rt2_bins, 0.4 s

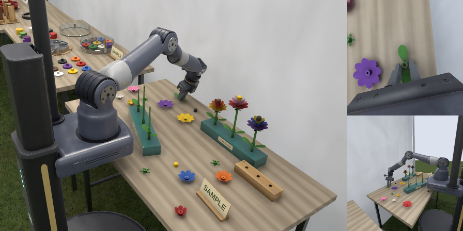R 650 272 20, -7 39 -92, 98 19 0, 23. Base. Camera -359 -1013 876, 52 69 -51, 82 -57 6

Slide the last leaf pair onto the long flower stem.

0 128 128 127 128 128 128 211 128 128 128
